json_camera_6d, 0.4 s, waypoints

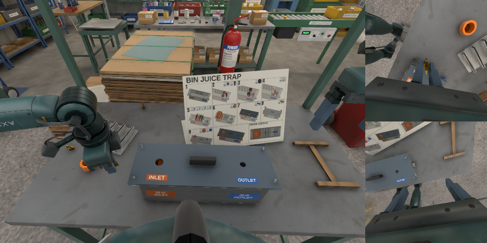R 340 6 361, 1 72 70, 100 2 -3, 96. L -195 121 463, 0 71 70, -30 -67 68, 14. Base. Camera 572, 0 -72 -69
{"right": {"position": [0.340, 0.006, 0.361], "rotation": [0.039, -0.695, 0.718, 0.999, 0.022, -0.032], "gripper": 0.096}, "left": {"position": [-0.195, 0.121, 0.463], "rotation": [-0.955, 0.211, -0.209, -0.297, -0.667, 0.683], "gripper": 0.014}, "base": [0.000, 0.000, 0.000]}

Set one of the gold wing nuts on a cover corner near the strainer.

{"right": {"position": [0.340, 0.006, 0.362], "rotation": [0.037, -0.700, 0.713, 0.999, 0.021, -0.032], "gripper": 0.096}, "left": {"position": [-0.144, 0.129, 0.446], "rotation": [-0.997, 0.055, -0.058, -0.080, -0.693, 0.717], "gripper": 0.007}, "base": [0.000, 0.000, 0.000]}
